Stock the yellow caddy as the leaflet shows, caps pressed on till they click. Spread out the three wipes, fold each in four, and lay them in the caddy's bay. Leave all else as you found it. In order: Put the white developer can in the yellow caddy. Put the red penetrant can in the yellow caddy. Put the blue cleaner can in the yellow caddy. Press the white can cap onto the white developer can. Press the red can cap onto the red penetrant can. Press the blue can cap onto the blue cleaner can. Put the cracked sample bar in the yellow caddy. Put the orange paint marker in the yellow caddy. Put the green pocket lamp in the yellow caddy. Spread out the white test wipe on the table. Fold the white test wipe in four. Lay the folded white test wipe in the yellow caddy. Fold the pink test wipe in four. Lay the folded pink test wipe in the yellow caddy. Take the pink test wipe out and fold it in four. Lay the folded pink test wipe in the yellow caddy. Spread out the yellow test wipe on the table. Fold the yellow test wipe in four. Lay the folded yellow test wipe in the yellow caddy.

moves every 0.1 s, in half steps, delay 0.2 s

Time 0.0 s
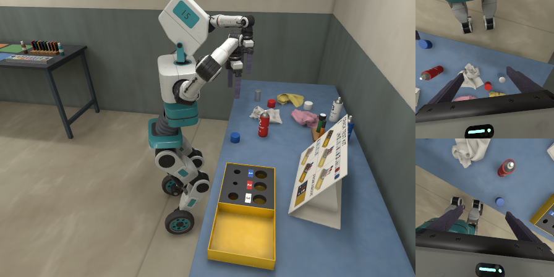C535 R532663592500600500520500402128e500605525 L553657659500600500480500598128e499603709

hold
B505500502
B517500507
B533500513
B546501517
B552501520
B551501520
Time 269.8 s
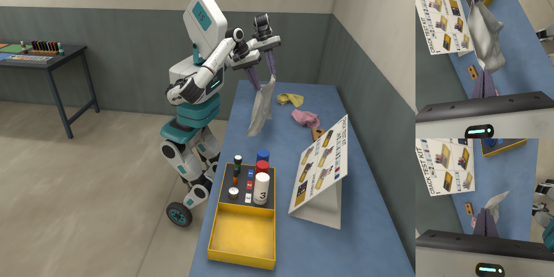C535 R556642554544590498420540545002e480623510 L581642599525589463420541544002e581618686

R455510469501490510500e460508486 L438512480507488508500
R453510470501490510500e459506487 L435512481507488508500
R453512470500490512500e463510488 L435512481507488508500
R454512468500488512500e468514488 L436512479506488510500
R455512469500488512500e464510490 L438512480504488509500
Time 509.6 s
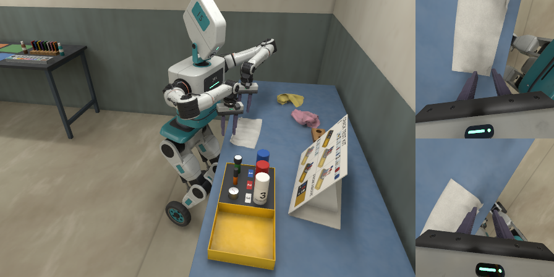C535 R525710564499600498403498475055e479639506 L551708620497600501401497486042e591632684

R503498499498468496500 L526494483504476498500e494484490
R504500498496468495500 L525496477504474498500e497490485
R504502498495468497500 L522498471503470499500
R505502499497468498500 L521500464503468502500
R506504501498468496500e498500499 L519502460503468502500
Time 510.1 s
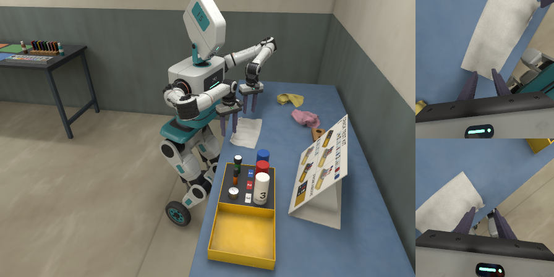C535 R526709563504600495415501447055e479639506 L559706615498600504408499462042e590629680

R507504500498468496500 L518502457503470502500
R505504499498468496500 L517502459503470502500
R506504501498468496500 L519502460503468502500
R506504501498468496500 L518502457502468504500
R506504501498468496500 L519502456502468504500
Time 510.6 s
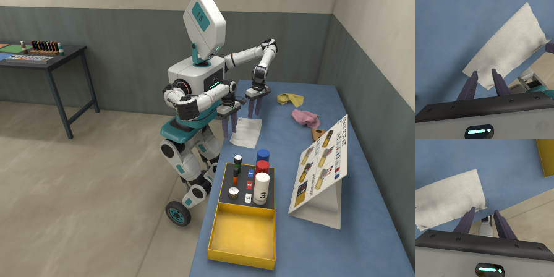C535 R528710563508600495436501423055e479640505 L564707604493600507423499436042e589630670

R507504500498470496500 L517504455503468502500
R507506500497474498500 L511504453503470502500
R507506500498480499500 L501506450502474501500
R507508500499486497500 L497510445500478500500
R507508500499492497500 L491512439500482500500
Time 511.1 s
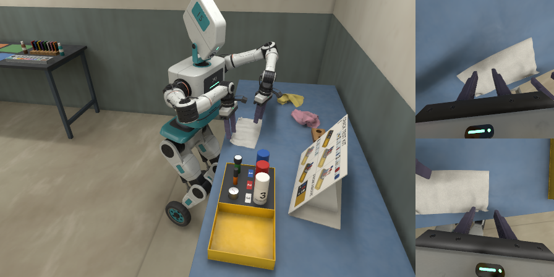C535 R529711563512599495460500408055e479642505 L568708591488599508446500416042e587632658

R509508501498494499500 L486512436499482502500
R509508501500496500500 L483512437499482502500
R508508502501496498500 L485512438500484500500
R506508501501496498500 L487512444500486500500
R504508500500496500500 L484514451498490499500
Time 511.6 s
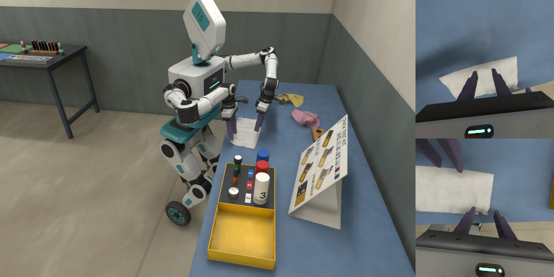C535 R532714563514599495466500406055e479644505 L565711575485599506462500407042e582635643

R504506500e503496502 L484514460498494499500
R504506500 L484514468
R504506500 L484514472497498501500
R503506499 L485514475
R503504499 L484514477
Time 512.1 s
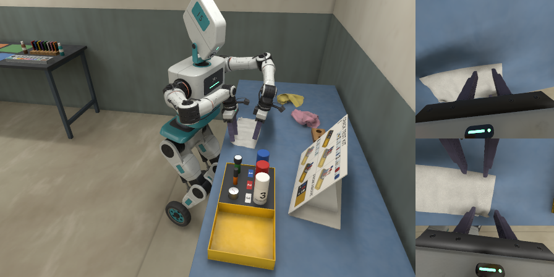C535 R533716563514599496469500405055e480644505 L560715563485599506468501405042e576639633

R503504499 L483514478
R503504499 L483512478
R502504501 L488510481
R502504501 L491508488
L495504493
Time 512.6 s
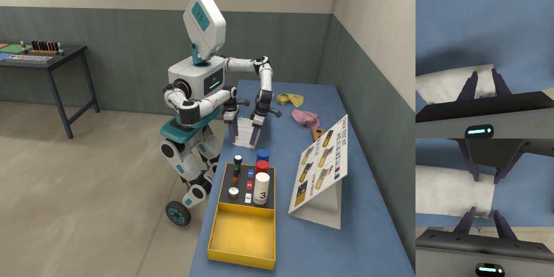C535 R534717563514599496469500405055e481645505 L556718557485599505469500405042e573641628

L498502496
hold
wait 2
R500502500 L500502500
R503506499 L500504500
R503510499 L501508498
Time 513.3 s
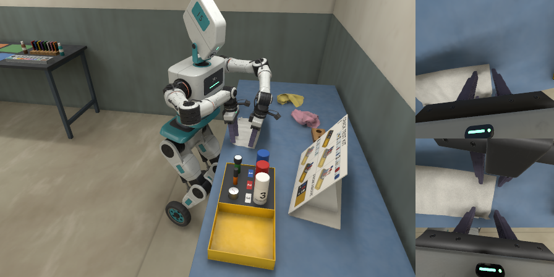C535 R534717563514599496469500405055e481645505 L555719555485599504469499405042e571643627

R503512499 L501510498
R503512499 L499512497
R503512499 L499510497
R502512501 L501510498
R502512501 L501510498
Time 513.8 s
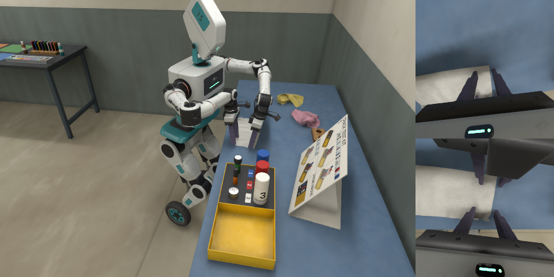C535 R535720563514599496469500405055e482647505 L555722555485599505469500405042e571644626

R503512499 L500508500
R503510499 L500504500
R503508499
hold
R501506498
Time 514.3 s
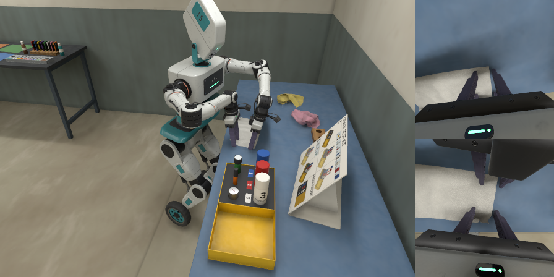C535 R535723563514599496469501405055e482648505 L555723555485599505469500405042e571645626

R501506498498500499500
hold
hold
R501506498499500502488 L500506500500500500492
hold
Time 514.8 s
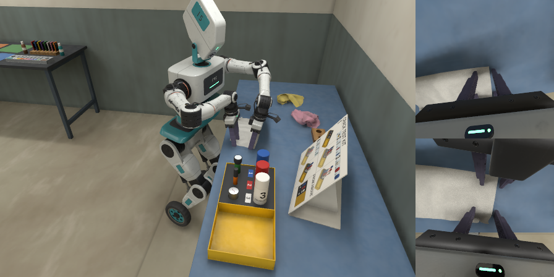C535 R535723563515599496469501405055e482648505 L555723555485599505469500405042e571645626

hold
hold
hold
hold
L499504497500500500497
L499504497500500500496
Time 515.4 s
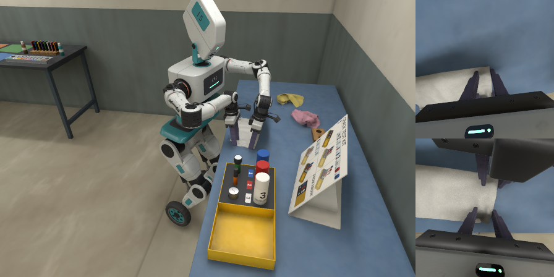C535 R536723564515599496469501405043e482648505 L555723555485599505469500405035e571645626

hold
R499506497498500499490 L500504500499500502493
hold
hold
hold
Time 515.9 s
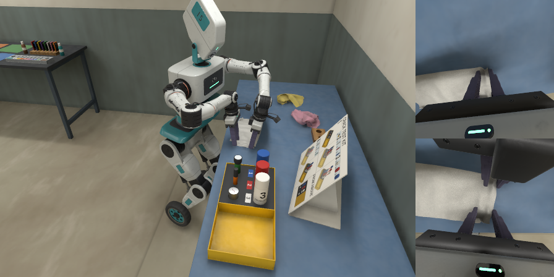C535 R536723564515599496469501405043e482648505 L555723555485599505469500405024e571645625

R498506496499500502497
hold
hold
R498506499497500501490 L500504500500500500490
L500504500500500500490
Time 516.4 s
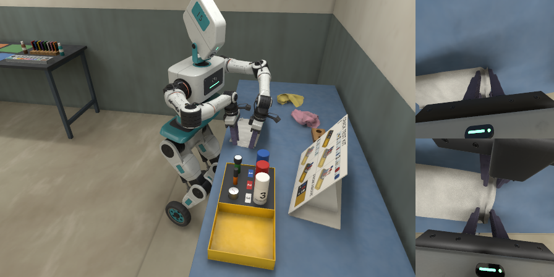C535 R536723563515599496469501405031e482648505 L555723555485599505469500405024e571645625

R498506496499500502497 L500504500500500500490
hold
L498504499500502500503
hold
hold
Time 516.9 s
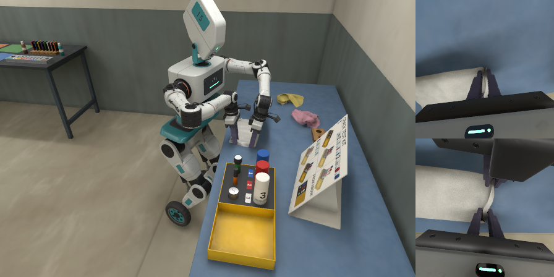C535 R536723563515599496469501405019e482648505 L555723555485599505469500405014e571645625

R498506499499500502491 L501504498500500500494
hold
L500504500
hold
R498508499500500500496
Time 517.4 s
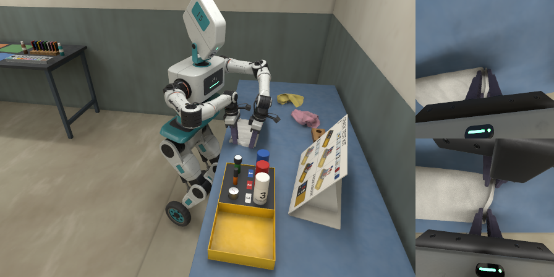C535 R536723563515599496469501405013e482648505 L555723555486599505469500405009e571645625

hold
R498506499500500500490 L500504500501500503495
hold
R498508499499500502495 L500506500500500500500
R498508499499500502495
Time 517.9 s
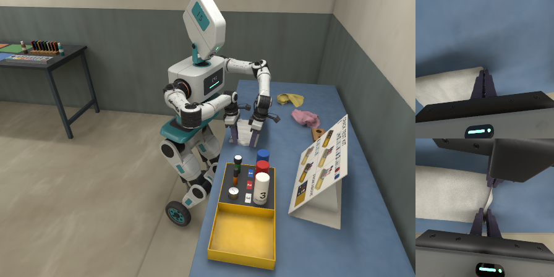C535 R536723563515599496469501405011e482648505 L555723555485599505469500405003e571645625

R498506499499500502495
hold
hold
hold
hold
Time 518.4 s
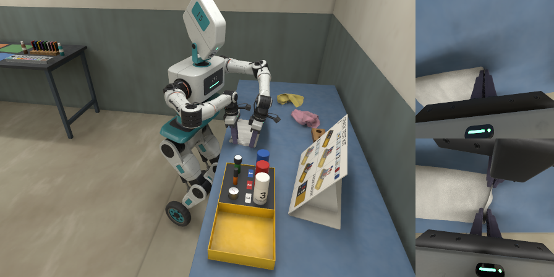C535 R536723563515599495469500405011e483648505 L555723555485599505469500405003e571645625

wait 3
R500500504 L501498505
R501492510 L503490511
R504476516500498500500 L506476517500498500500
R507464520 L507462523
R507458523 L507456527
R508456526500498500500 L508456530502498501500
R508458530e522468518 L509458533
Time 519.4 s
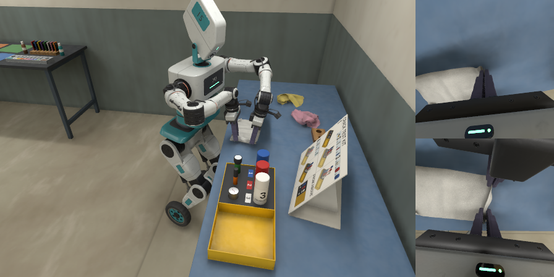C535 R537717567515599495470500405011e487644508 L556717559485599504470500405003e575639631

R510460531500498500500 L509460536499498502500e518466541
R509464536497498501500 L511464541497498501500
R510468538497498501500 L512468544497498501500
R510470538497496501500 L512472544496498502500
R513472538497496501500 L513472542496496502500
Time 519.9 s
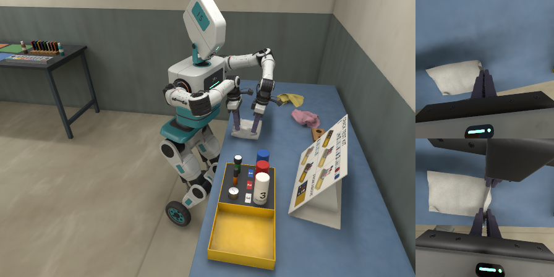C535 R539706576514599494471499404011e495636514 L559706569485599503472498404003e580631643

R512474539496498500500 L512472544497496501500
R512476539495498501500 L512476544497498501500
R510486538495498501500 L512484544497498501500
R511496537497498501500 L513496542496498502500
R511508537497496501500 L512508539496498502500
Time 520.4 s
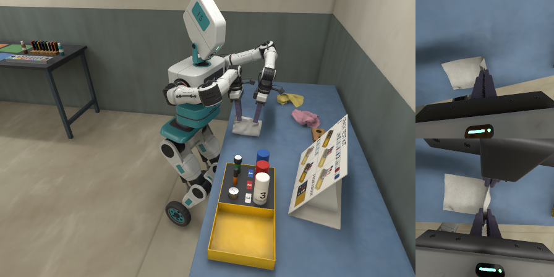C535 R542699587514599490474494404011e505630525 L562699581484599498474494404003e585627658

R509516536496496500500 L512518539496498502500
R509522536496498500500 L511522541496498502500
R510524534496498500500 L511524541496498500500
R510524534495498501500e529498545 L512524539496496500500
R509524536495498501500 L510524538496496502500
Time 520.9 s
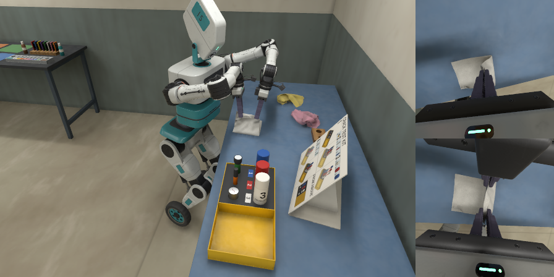C535 R545702597513598487476490403011e514630535 L565702592482598493477489403003e589630672

R509524533497498501500 L509524536496498502500
R509524528497498501500 L510524531496498500500
R507524523497498501500 L508524526496498500500
R506524522496498500500 L506524525497500501500
R505524519496498500500 L506524522496500502500
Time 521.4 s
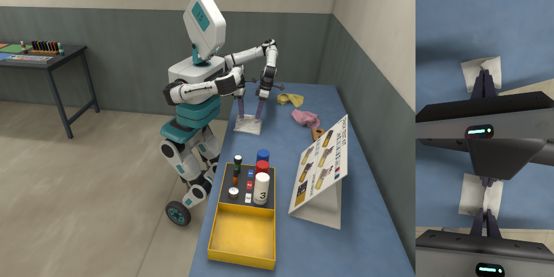C535 R547709605512598482478485404010e521631546 L568709602482598488479485403003e591634684

R505524519497498501500 L506524522496498502500
R505524519497498501500 L506524522497498501500
R505522519497498501500 L507524520497498501500
R504520516497498501500 L505522519497498501500
R504518514 L504518516497500501500e498504524
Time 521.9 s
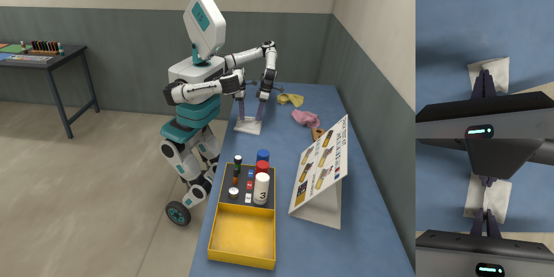C535 R549715611512597479480481404010e525634554 L570715608481597485480481404003e592639692

R503514511498500499500 L503512511
L501506505498500499500
R501504503
R500502500
L500500500
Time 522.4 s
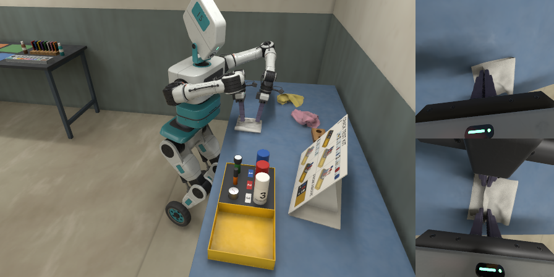C535 R549719613512597477481480404010e527636557 L570719611481597483481479404003e591639696

hold
hold
R501500503499500502500 L502502501
R501502505 L501502503
R503502511 L501502505
R503502511 L500502507
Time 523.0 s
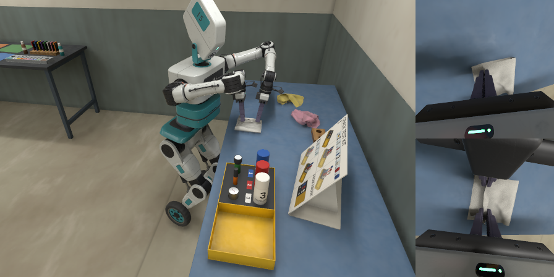C535 R550719614511597477481479404010e527636558 L571719611481597483481479404003e591640696

R501502510 L501504505
R501502505 L501502503
hold
hold
hold
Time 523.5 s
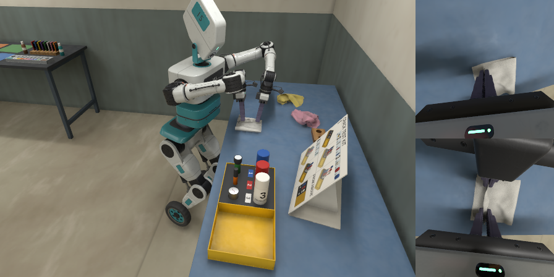C535 R550720616511597477481479404010e528636560 L571720613481597483481479404003e591640697

L502500501500500500521
hold
hold
hold
hold
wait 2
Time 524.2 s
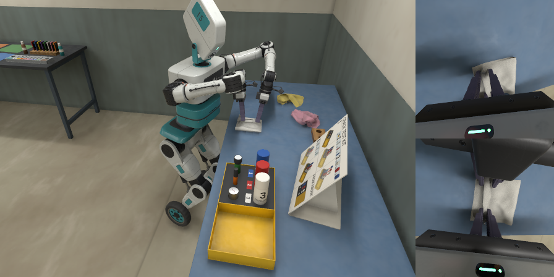C535 R550720616511597477481479404010e528636560 L571720613481597483481479404024e591640698

hold
L500502504502500501500
L501502510504500500500
L504502516505500499500
L505502519506500497500
L506504522508500498500
L506502522510500499500
L506502522510500499500
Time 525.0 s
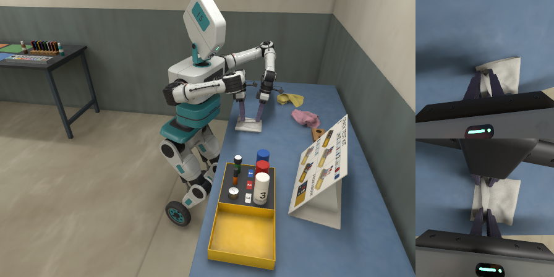C535 R550720616511597477481479404010e528636560 L572720616482598487481484403024e591640698

L504502521508500498500
L504500521507500500500
L504500521507500500500
L504500516505500499500
L503502511505500499500
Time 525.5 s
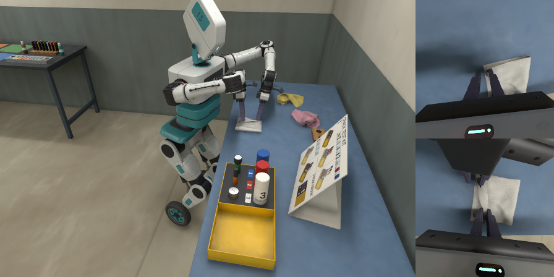C535 R550720616511597477481479404010e528636560 L573721622483598495481492402024e590639699

hold
hold
hold
R500500500500500500516 L500498507
L502496513503500499500
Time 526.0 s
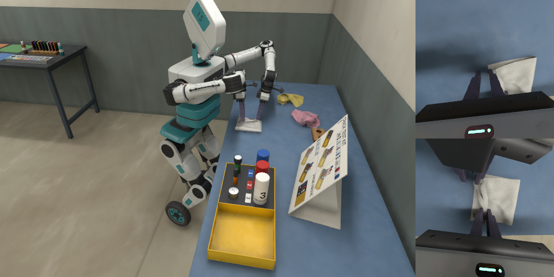C535 R550720616511597477481479404010e528636560 L574721624484599498481495402024e590639699

L504492514
L504486509504500500500
L501480505504500500500
R499500502 L500478500505500499500
R501500505503500499500 L499480497
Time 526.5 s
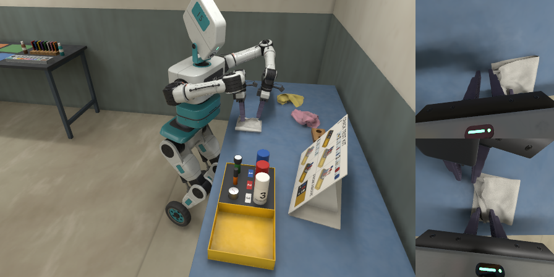C535 R550720616511597477481479404026e528636560 L574718627484599501481498402024e590638700

R503500511505500499500 L499484497503500499500
R503500518510500499500 L500488496
R503500523513500498500 L500490493
R505498524514500496500 L498492492
R505498526514500496500 L498494492
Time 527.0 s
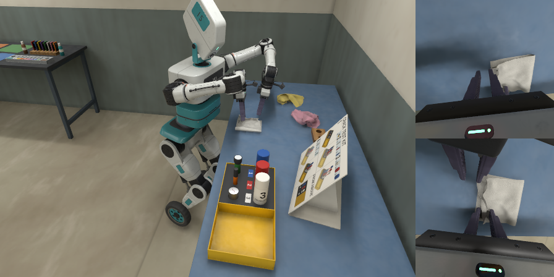C535 R551720620512598483481486403026e528637559 L574714626485599503481500402024e590635698

R504492525513500498500 L500494493
R503486523511500497500 L500494493
R503478518508500498500 L499494495
R505472515507500500500 L499494495
R505474512505500499500 L500494496
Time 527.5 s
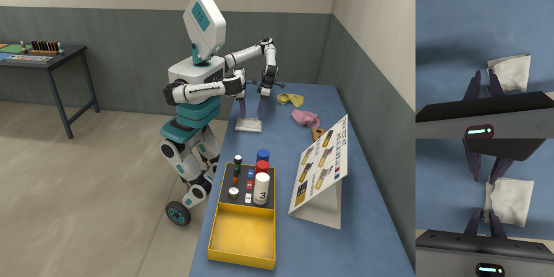C535 R552717626515599494480497402026e527638557 L574712624484599503481500402024e590634696

R501480510504500500500
hold
L498500499
R500500500
hold
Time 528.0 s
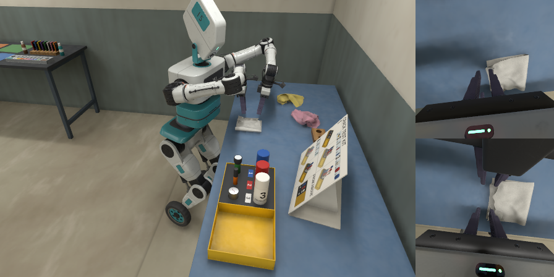C535 R552712628515599497480500402026e527637557 L574711623485599503481500402024e590634696

R500500500500500500481 L500500500500500500483
R499500495 L500500496
R495502488501500498500 L499502490
R494502478 L494504483503500499500e501490478
R492502470503500499500 L493504477
R489502463 L493504473
R488502461502500501500 L491504472502500501500
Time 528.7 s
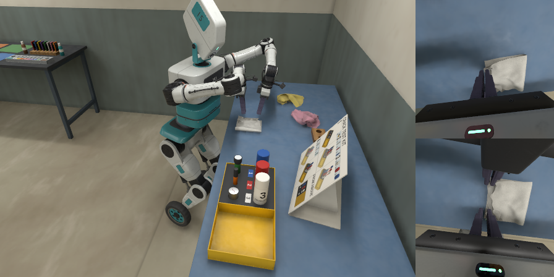C535 R551712625516599498480501402005e525637552 L573712621485599504481501402004e590633691

R488502461502500501500 L492504470503500499500
R488502461503500499500 L492504470503500499500
R488502461503500499500 L492504470503500499500
R490504462 L491504472
R490504466502500501500 L492504474
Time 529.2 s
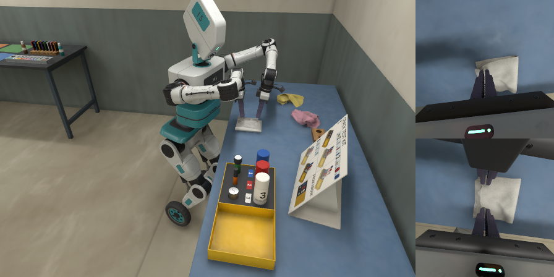C535 R548713614516599501481504402005e520638539 L571713613485599507481504402004e591632680

R491502472 L494504478501500498500
R495500481 L496502484
R497500489500500500500 L498500492
L499500497
hold
